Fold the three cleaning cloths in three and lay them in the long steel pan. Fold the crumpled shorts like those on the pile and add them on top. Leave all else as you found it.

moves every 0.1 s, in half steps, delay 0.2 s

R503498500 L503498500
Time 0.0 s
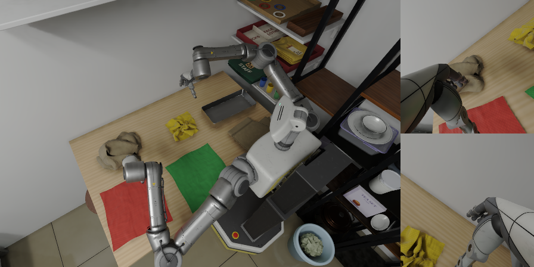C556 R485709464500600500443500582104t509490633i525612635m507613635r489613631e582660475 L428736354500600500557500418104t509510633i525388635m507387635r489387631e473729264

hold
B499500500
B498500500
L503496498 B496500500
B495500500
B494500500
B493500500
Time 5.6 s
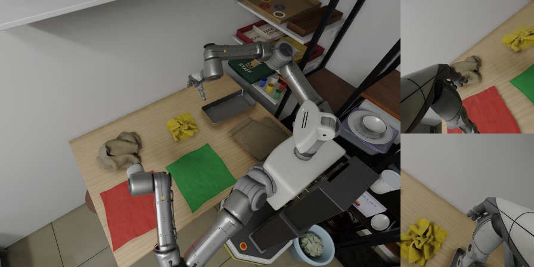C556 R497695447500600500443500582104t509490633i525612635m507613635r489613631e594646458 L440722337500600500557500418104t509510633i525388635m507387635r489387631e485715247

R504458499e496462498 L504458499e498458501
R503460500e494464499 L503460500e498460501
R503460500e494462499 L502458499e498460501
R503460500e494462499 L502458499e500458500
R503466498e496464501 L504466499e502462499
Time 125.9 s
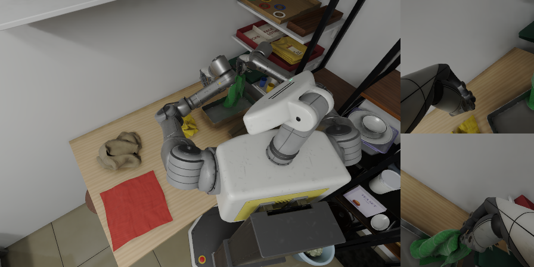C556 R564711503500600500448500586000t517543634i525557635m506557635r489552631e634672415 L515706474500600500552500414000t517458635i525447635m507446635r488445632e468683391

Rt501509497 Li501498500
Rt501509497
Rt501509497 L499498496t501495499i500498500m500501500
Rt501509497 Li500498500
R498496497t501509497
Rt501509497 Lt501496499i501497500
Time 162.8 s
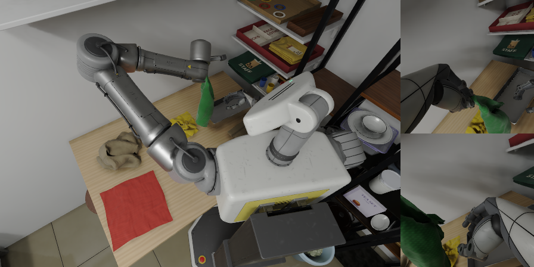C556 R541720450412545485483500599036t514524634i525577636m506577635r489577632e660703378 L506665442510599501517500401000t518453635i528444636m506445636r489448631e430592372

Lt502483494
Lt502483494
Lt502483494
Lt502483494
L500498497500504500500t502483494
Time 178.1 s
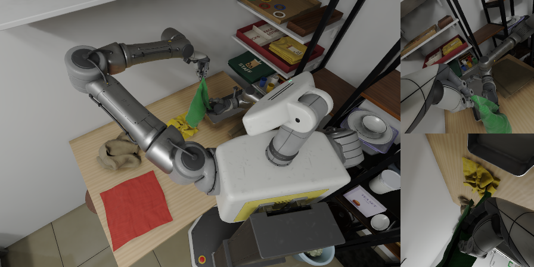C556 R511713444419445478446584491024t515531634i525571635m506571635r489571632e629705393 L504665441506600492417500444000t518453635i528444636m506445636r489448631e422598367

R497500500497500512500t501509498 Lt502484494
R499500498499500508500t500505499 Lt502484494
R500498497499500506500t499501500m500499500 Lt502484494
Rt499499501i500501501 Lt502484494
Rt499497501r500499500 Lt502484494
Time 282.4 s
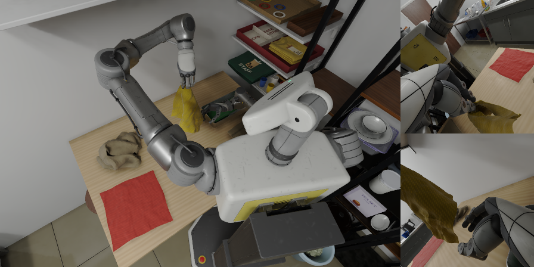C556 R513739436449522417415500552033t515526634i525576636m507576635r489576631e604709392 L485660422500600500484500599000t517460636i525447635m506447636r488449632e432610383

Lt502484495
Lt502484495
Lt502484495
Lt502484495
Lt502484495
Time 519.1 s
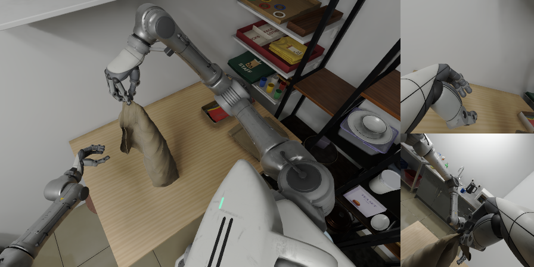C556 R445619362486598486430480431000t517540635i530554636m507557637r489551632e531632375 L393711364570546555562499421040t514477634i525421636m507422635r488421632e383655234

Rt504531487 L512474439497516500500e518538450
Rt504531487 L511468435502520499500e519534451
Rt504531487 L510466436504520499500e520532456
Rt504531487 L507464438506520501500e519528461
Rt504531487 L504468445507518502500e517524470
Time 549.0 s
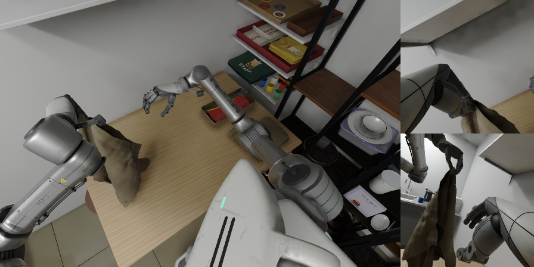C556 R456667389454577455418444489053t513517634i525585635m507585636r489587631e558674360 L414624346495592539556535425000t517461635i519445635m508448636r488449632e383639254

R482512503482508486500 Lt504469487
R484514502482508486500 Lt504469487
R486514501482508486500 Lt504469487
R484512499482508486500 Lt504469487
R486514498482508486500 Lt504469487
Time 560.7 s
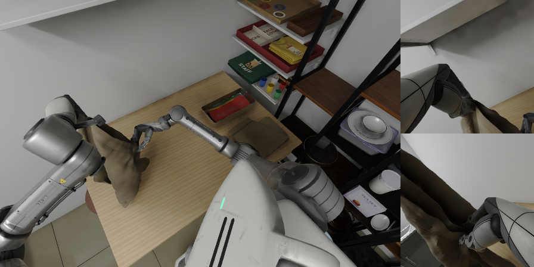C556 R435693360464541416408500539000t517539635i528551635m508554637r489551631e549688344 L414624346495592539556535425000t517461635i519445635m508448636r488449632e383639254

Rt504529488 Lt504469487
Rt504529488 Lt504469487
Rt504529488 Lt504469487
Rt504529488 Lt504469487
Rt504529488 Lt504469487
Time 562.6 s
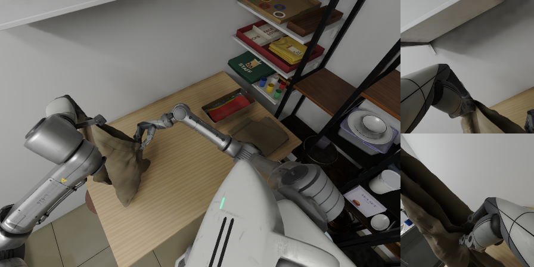C556 R438691363462547420409498542000t517539635i528551635m508554637r489551631e554688345 L414625347495592538557534425000t517461635i519445635m508448636r488449632e383639255

R532476523518510497500t504529488 L499504498t504469487
R529476523516510498500t504529488 L499504498497500500500t504469487
R528474521515510497500t504529488 L499504498497498500500t504469487
R529474519515510497500t504529488 L499504498t504469487
R527476517515510497500t504529488 L499504498498500501500t504469487
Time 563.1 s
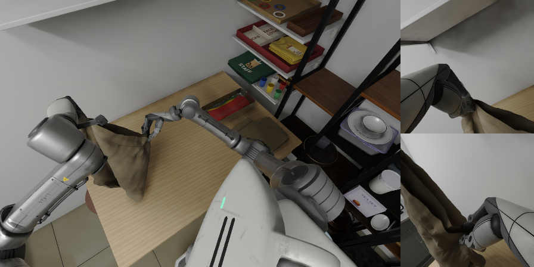C556 R446686370457559432413493549000t517539635i528551635m508554637r489551631e562686347 L413627347493593536557533425000t517461635i519445635m508448636r488449632e383639255

R526476518516512498500t504529488 L500504497497500502500t504469487
R526472518516512495500t504529488 L500504497t504469487
R525472517516510495500t504529488e509494506 L499504498498498501500t504469487
R523472515515510494500t504529488 L498506497497498500500t504469487
R522472513515510494500t504529488 L498506497496500501500t504469487
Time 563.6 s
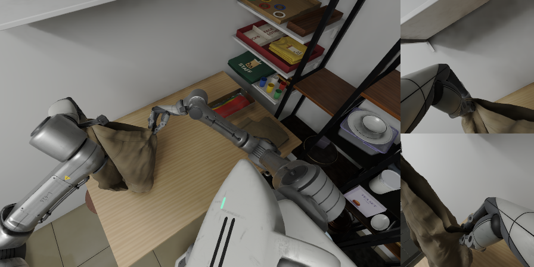C556 R453681377453569446419489557000t517539635i528551635m508554637r489551631e568685349 L413628347492594534557532425000t517461635i519445635m508448636r488449632e383640255

R522470513515510494500t504529488 L499506498497500502500t504469487
R521470515515510494500t504529488 L500504497t504469487
R519468513516510491500t504529488 L500506497498498501500t504469487
R518468511516510491500t504529488 L499506498t504469487
R518468511516510491500t504529488 L499506498497500500500t504469487
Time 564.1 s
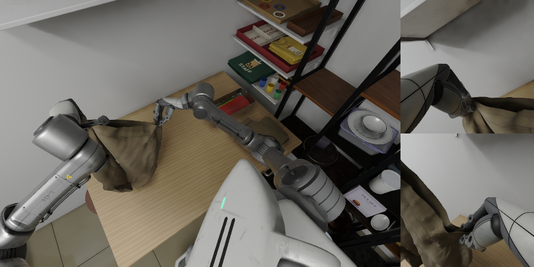C556 R459674382452579461423485562000t517539635i528551635m508554637r489551631e571683351 L412631347491594531558531424000t517461635i519445635m508448636r488449632e383640255

R518468511514510492500t504529488 L499508496t504469487
R517466510514510492500t504529488 L499506496498500501500t504469487
R514464509516510491500t504529488 L499506498t504469487
R513464508516510491500t504529488 L499506498t504469487e498498497
R512464506514510492500t504529488 L500508497t504469487
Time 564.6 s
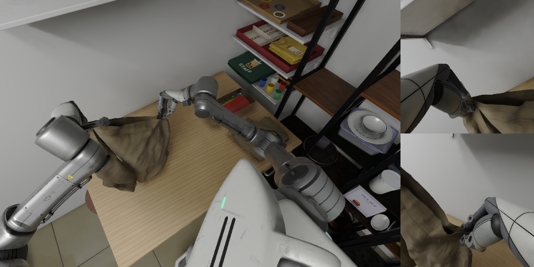C556 R463666386456586476428482567000t517539635i528551635m508554637r489551631e573678355 L411633347490595530558529424000t517461635i519445635m508448636r488449632e383641254

R511464504514510492500t504529488 L500506497t504469487
R511462504516510491500t504529488 L499506498t504469487
R510460507514510492500t504529488 L499506498t504469487
R509458506514510492500t504529488 L499508498t504469487
R508458504514512492500t504529488 L500508497t504469487
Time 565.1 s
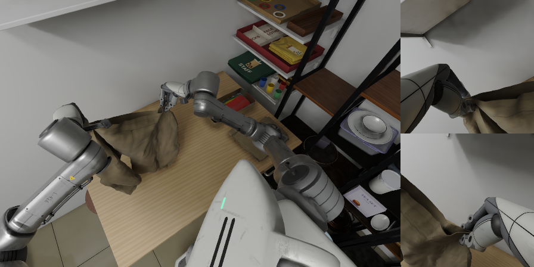C556 R466658389461592492433478571000t517540635i528551635m508554637r489551631e571673360 L411636347490595529558529424000t517461635i519445635m508448636r488449632e383641253

R508458504516512491500t504529488 L500508497t504469487
R508456504514510489500t504529488 L499508496t504469487
R507456502513510491500t504529488 L499508498t504469487
R504458502511510492500t504529488 L499506498t504469487
R503466500510508493500t504529488 L500504497t504469487
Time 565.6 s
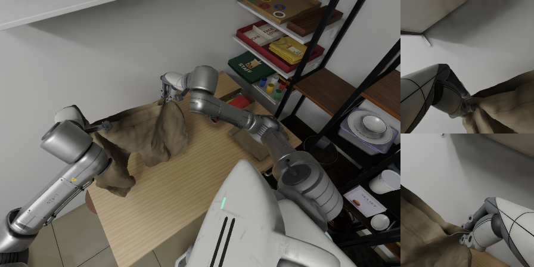C556 R468649392467594506438474574000t517540635i528551635m508554637r489551631e567665366 L410638348490595529558530424000t517461635i519445635m508448636r488449632e383643252

R503472500508506494500t504529488 L500502497t504469487
R503484498505504496500t504529488 Lt504469487
Rt504529488 Lt504469487
Rt504529488 Lt504469487
Rt504529488 Lt504469487
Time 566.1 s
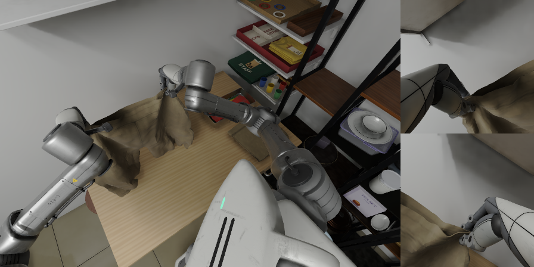C556 R470640393475595517442471576000t517540635i528551635m508554637r489551631e563659370 L410640348490595529558529424000t517461635i519445635m508448636r488449632e383644252

Rt504529488 Lt504469487
Rt504529488 L500498497t504469487
Rt504529488 Lt504469487
R500496497t504529488 Lt504469487
Rt504529488 Lt504469487
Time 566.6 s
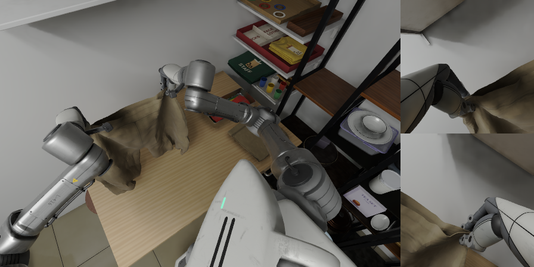C556 R470640393475595517442471576000t517540635i528551635m508554637r489551631e563659370 L410640348490595529558530424000t517461635i519445635m508448636r488449632e383644252

Rt504529488 Lt504469487
Rt504529488 Lt504469487
Rt504529488 Lt504469487
Rt504529488 Lt504469487
Rt504529488 Lt504469487
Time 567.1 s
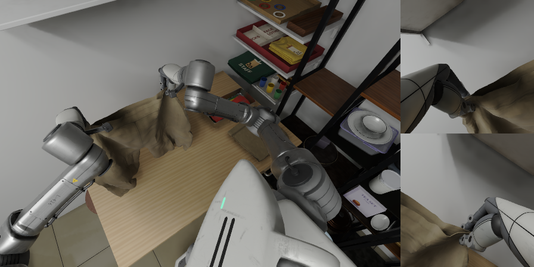C556 R470640393475595517442471576000t517540635i528551635m508554637r489551631e563659370 L410640348490595529558530424000t517461635i519445635m508448636r488449632e383644252

Rt504529488 Lt504469487
Rt504529488 Lt504469487
Rt504529488 Lt504469487
Rt504529488 Lt504469487
Rt504529488 Lt504469487
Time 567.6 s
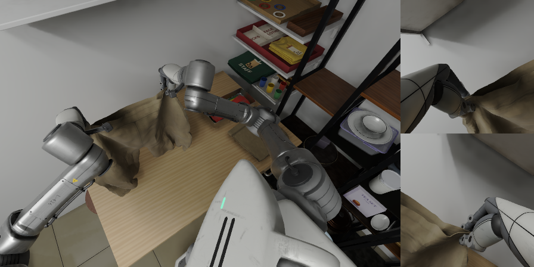C556 R470640393475595517442471576000t517540635i528551635m508554637r489551631e563659370 L410640348490595529558530424000t517461635i519445635m508448636r488449632e383644252

Rt504529488 Lt504469487
Rt504529488 Lt504469487
Rt504529488 Lt504469487
Rt504529488 Lt504469487
Rt504529488 Lt504469487
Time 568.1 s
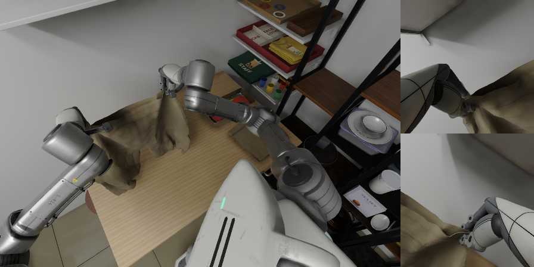C556 R470640393475595517442471576000t517540635i528551635m508554637r489551631e563659370 L410640348490595529558530424000t517461635i519445635m508448636r488449632e383644252

Rt504529488 Lt504469487
Rt504529488 Lt504469487
Rt504529488 Lt504469487
Rt504529488 Lt504469487
Rt504529488 Lt504469487
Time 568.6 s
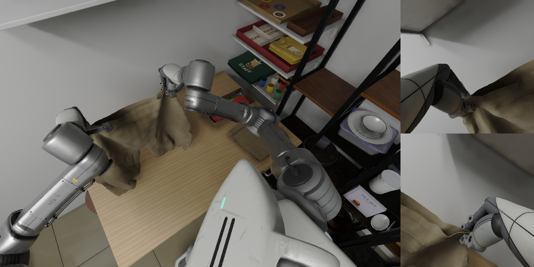C556 R470640393475595517442471576000t517540635i528551635m508554637r489551631e563659370 L410640348490595529558530424000t517461635i519445635m508448636r488449632e383644252

Rt504529488 Lt504469487
Rt504529488 Lt504469487
Rt504529488 Lt504469487
Rt504529488 Lt504469487
Rt504529488 Lt504469487
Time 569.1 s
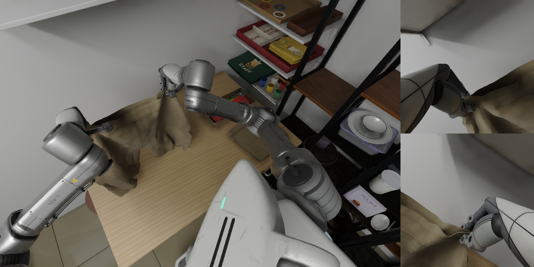C556 R470640393475595517442471576000t517540635i528551635m508554637r489551631e563659370 L410640348490595529558530424000t517461635i519445635m508448636r488449632e383644252

Rt504529488 Lt504469487
Rt504529488 Lt504469487
Rt504529488 Lt504469487
Rt504529488 Lt504469487
Rt504529488 Lt504469487
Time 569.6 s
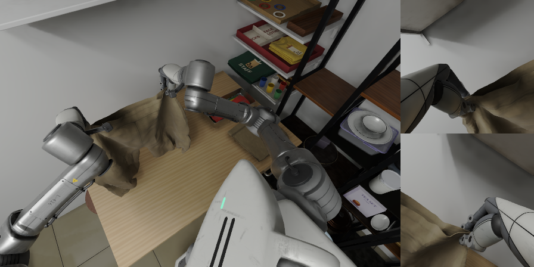C556 R470640393475595517442471576000t517540635i528551635m508554637r489551631e563659370 L410640348490595529558530424000t517461635i519445635m508448636r488449632e383644252

Rt504529488 Lt504469487
Rt504529488 Lt504469487
Rt504529488 Lt504469487
Rt504529488 Lt504469487
Rt504529488 Lt504469487
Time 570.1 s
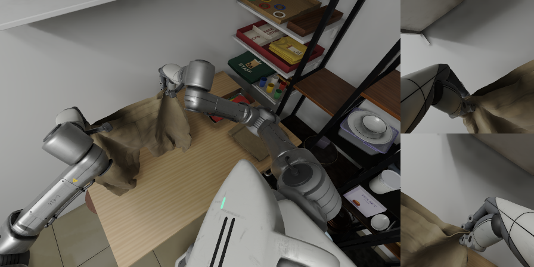C556 R470640393475595517442471576000t517540635i528551635m508554637r489551631e563659370 L410640348490595529558530424000t517461635i519445635m508448636r488449632e383644252

R503498498t504529488 L501498494t504469487
R504498499t504529488 L498498494t504469487
R504498499t504529488 Lt504469487
R507498500t504529488 L498496494t504469487
R507498500t504529488 L498498494t504469487
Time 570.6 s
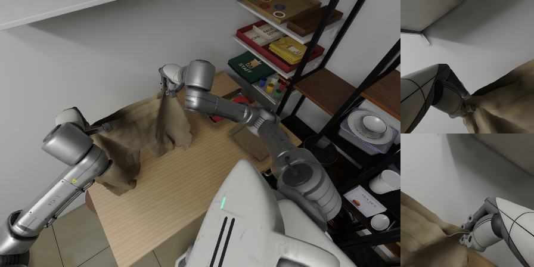C556 R470640394475595517442471576000t517540635i528551635m508554637r489551631e563659370 L410640348490595529558530424000t517461635i519445635m508448636r488449632e383644251

R507498500t504529488 L498498494t504469487
R504498499t504529488 L498498494t504469487
R504498499501500502500t504529488 L497496492t504469487
R504496499t504529488 Lt504469487
R506496498t504529488 L498498494t504469487
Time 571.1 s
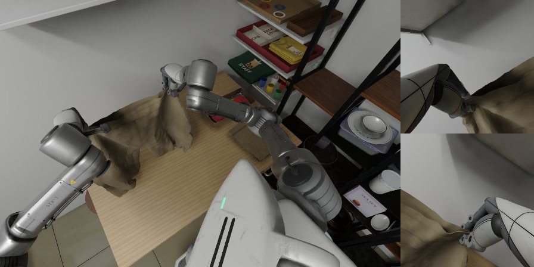C556 R471640394475595517442471576000t517540635i528551635m508554637r489551631e564659370 L409640347490595529558530424000t517461635i519445635m508448636r488449632e383645250

R504496499t504529488 Lt504469487
Rt504529488 Lt504469487
Rt504529488 Lt504469487
Rt504529488 Lt504469487
Rt504529488 Lt504469487
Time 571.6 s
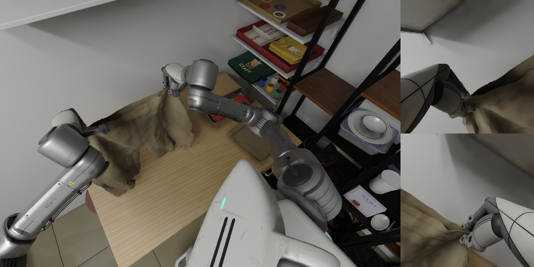C556 R472640395474595518442470576000t517540635i528551635m508554637r489551631e565659370 L408640346490595529558530424000t517461635i519445635m508448636r488449632e383645249

Rt504529488 Lt504469487
Rt504529488 Lt504469487
Rt504529488 Lt504469487
Rt504529488 Lt504469487
Rt504529488 Lt504469487
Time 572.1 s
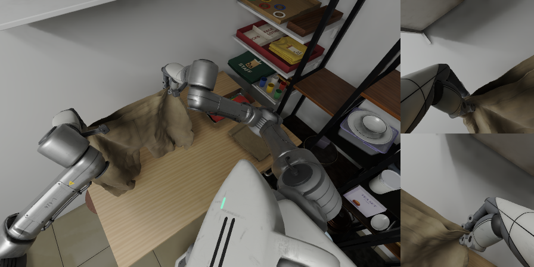C556 R472640395474595518442470576000t517540635i528551635m508554637r489551631e565659370 L408640346490595529558530424000t517461635i519445635m508448636r488449632e383645249

Rt504529488 Lt504469487
Rt504529488 Lt504469487
Rt504529488 Lt504469487
Rt504529488 Lt504469487 B505499500
Rt504529488 Lt504469487 B513498500
Rt504529488 Lt504469487 B523497500
Rt504529488 Lt504469487 B531496500
Rt504529488 Lt504469487 B538495500
Rt504529488 Lt504469487 B544495500
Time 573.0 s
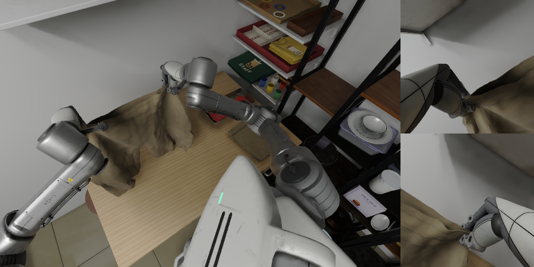C556 R471639397474595518442470576000t517540635i528551635m508554637r489551631e563659374 L407640348490595530558530424000t517461635i519445635m508448636r488449632e380645254

Rt504529488 Lt504469487 B548495500
Rt504529488 Lt504469487 B549494500
Rt504529488 Lt504469487 B549494500
Rt504529488 Lt504469487 B547494500
Rt504529488 Lt504469487 B544494500
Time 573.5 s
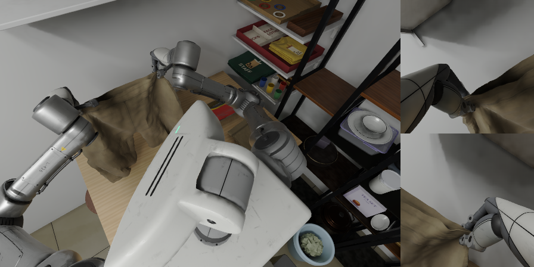C556 R458640419474595518442470576000t517540635i528551635m508554637r489551631e552659394 L394640371490595529558529424000t517461635i519445635m508448636r488449632e369645274

Rt504529488 Lt504469487 B538495500
Rt504529488 Lt504469487 B532496500
Rt504529488 Lt504469487 B524497500
Rt504529488 Lt504469487 B515498500
Rt504529488 Lt504469487
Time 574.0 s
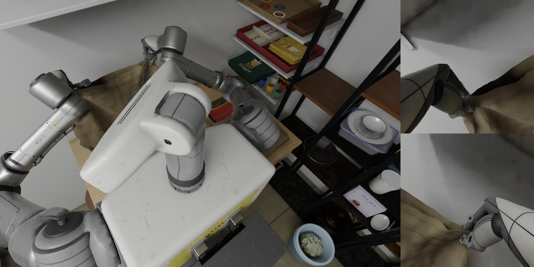C556 R447641438474595517442470576000t517540635i528551635m508554637r489551631e541659413 L384641390490595529558529424000t517461635i519445635m508448636r488449632e358645292

Rt504529488 Lt504469487
Rt504529488 Lt504469487
Rt504529488 Lt504469487
Rt504529488 Lt504469487
Rt504529488 Lt504469487
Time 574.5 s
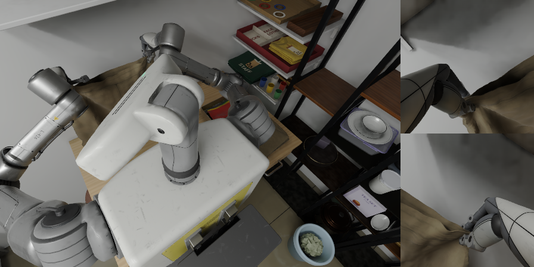C556 R446640440474595518442470576000t517540635i528551635m508554637r489551631e539659416 L382640392490595530558530424000t517461635i519445635m508448636r488449632e356644296

Rt504529488 Lt504469487
Rt504529488 Lt504469487
Rt504529488 Lt504469487
R504496495t504529488 Lt504469487
Rt504529488 Lt504469487
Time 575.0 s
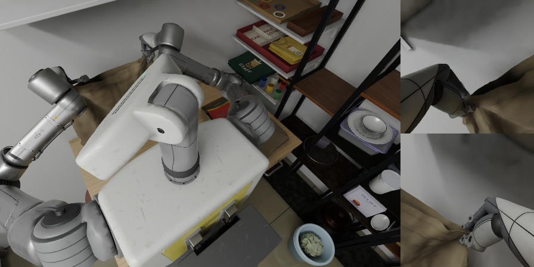C556 R445640441474595518442470576000t517540635i528551635m508554637r489551631e539659416 L382640393490595529558529424000t517461635i519445635m508448636r488449632e357645296

Rt504529488 Lt504469487
R496498501t504529488 L496498501t504469487
R488498504500498500500t504529488 L490498503500502500500t504469487
R480498507500496500500t504529488 L480498507t504469487
R473498510500496500500t504529488 L473498510500504500500t504469487
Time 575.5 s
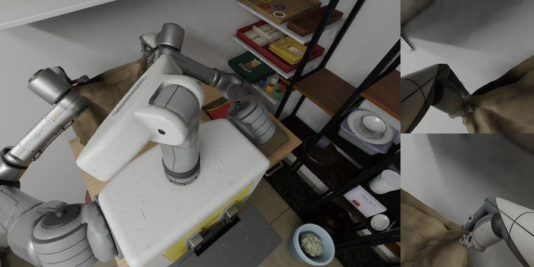C556 R445640441474595518442470576000t517540635i528551635m508554637r489551631e539659416 L382640393490595529558529424000t517461635i519445635m508448636r488449632e357645296

R467498512500494500500t504529488 L468498514500506500500t504469487
R466498515500494500500t504529488 L468498514t504469487
R469498513501494502500t504529488 L471498514503506500500t504469487
R474498512501494502500t504529488 L474500512503506500500t504469487
R477498512501494502500t504529488 L478500511500506500500t504469487
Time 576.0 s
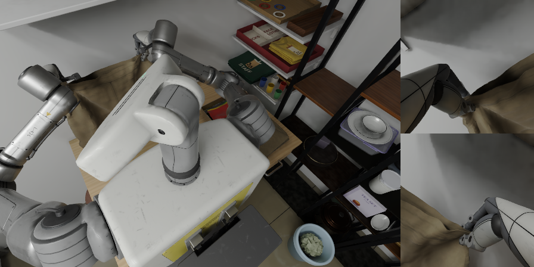C556 R439641444474595516439471574000t517540635i528551635m508554637r489551631e534658417 L375640396491595529555529422000t517461635i519445635m508448636r488449632e355644294

R481500511500494500500t504529488 L480498510500504500500t504469487
R486502511500494500500t504529488 L484500509503504500500t504469487
R490504510t504529488 L489502508503506500500t504469487
R493508508501496502500t504529488 L493510508500506500500t504469487
R495516506501494502500t504529488 L495518506500506500500t504469487
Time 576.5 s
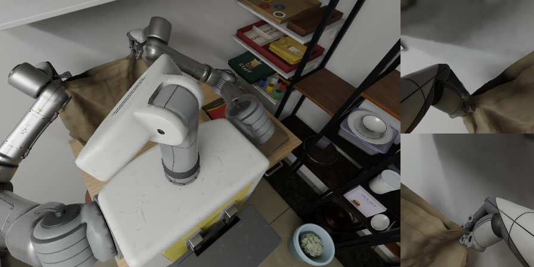C556 R431641449473595515435471570000t517540635i528551635m508554637r489551631e531656417 L368641400493595530551529419000t517461635i519445635m508448636r488449632e355643292

R496524505500494500500t504529488 L496524505t504469487
R498530504500496500500t504529488 L495528504500504500500t504469487
R500528503500496500500t504529488 L497526502500504500500t504469487
R500522500t504529488 L500522500t504469487
R503512498500498500500t504529488 L502512496500502500500t504469487
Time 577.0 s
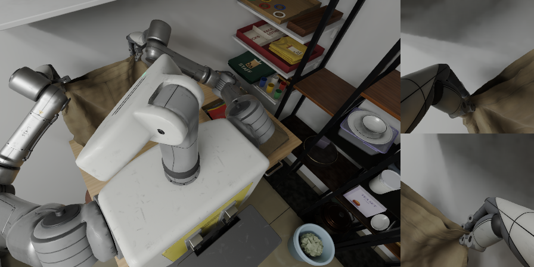C556 R429647451472595514432471567000t517540635i528551635m508554637r489551631e532659416 L366647403494595530548529417000t517461635i519445635m508448636r488449632e355646290

Rt504529488 L502504496t504469487
Rt504529488 Lt504469487
Rt504529488 Lt504469487
Rt504529488 Lt504469487
Rt504529488 Lt504469487
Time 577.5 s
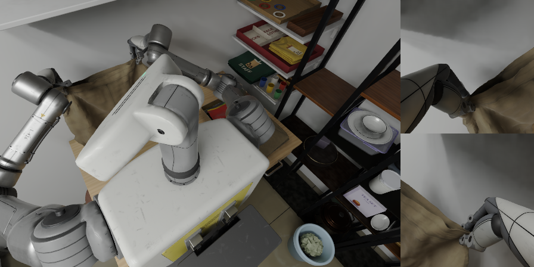C556 R429650451472595513431471566000t517540635i528551635m508554637r489551631e533661415 L366650403495595530546529416000t517461635i519445635m508448636r488449632e355648289

Rt504529488 Lt504469487
Rt504529488 Lt504469487
Rt504529488 Lt504469487
Rt504529488 Lt504469487
Rt504529488 Lt504469487
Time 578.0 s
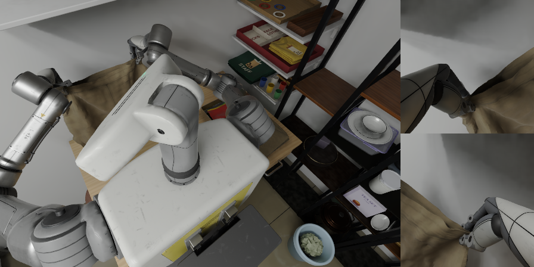C556 R429650451472595513431471566000t517540635i528551635m508554637r489551631e533661415 L366650403495595530546529416000t517461635i519445635m508448636r488449632e355648289

Rt504529488 Lt504469487
Rt504529488 Lt504469487
Rt504529488 Lt504469487
Rt504529488 Lt504469487
Rt504529488 Lt504469487
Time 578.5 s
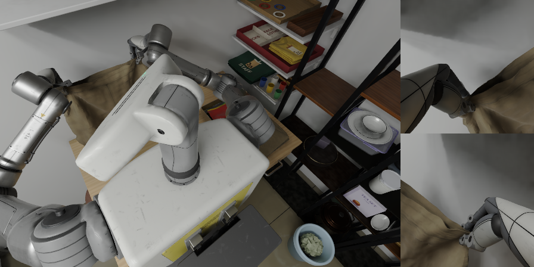C556 R429650451472595513431471566000t517540635i528551635m508554637r489551631e533661415 L366650403495595530546529416000t517461635i519445635m508448636r488449632e355648289

Rt504529488 Lt504469487
Rt504529488 Lt504469487
Rt504529488 Lt504469487
Rt504529488 Lt504469487
Rt504529488 Lt504469487
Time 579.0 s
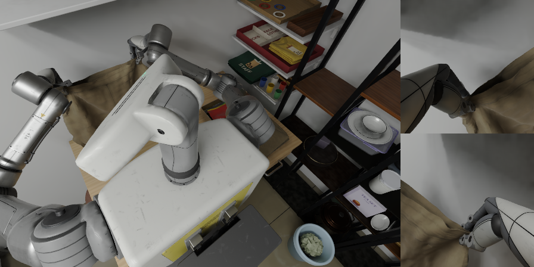C556 R429650451472595513431471566000t517540635i528551635m508554637r489551631e533661415 L366650403495595530546529416000t517461635i519445635m508448636r488449632e355648289

Rt504529488 Lt504469487
Rt504529488 Lt504469487
Rt504529488 Lt504469487
Rt504529488 Lt504469487
Rt504529488 Lt504469487
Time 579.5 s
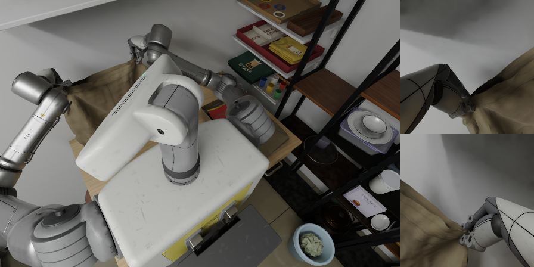C556 R429650451472595513431471566000t517540635i528551635m508554637r489551631e533661415 L366650403495595530546529416000t517461635i519445635m508448636r488449632e355648289

Rt504529488 Lt504469487
Rt504529488 Lt504469487
Rt504529488 Lt504469487
Rt504529488 Lt504469487
Rt504529488 Lt504469487
